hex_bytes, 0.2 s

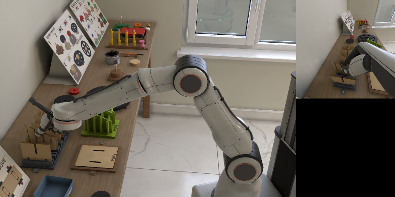R -397 890 1222, -63 77 13, 20 0 98, 0, tips 21 57 176, 23 78 178, 9 62 96, -14 57 86, -30 58 77. Base. Camera 1023, 1 52 86, 100 -1 0

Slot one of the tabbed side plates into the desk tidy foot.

74C84468388F7B5854FFF8008008008008008008018027E78008087E77FA8077EB800800800
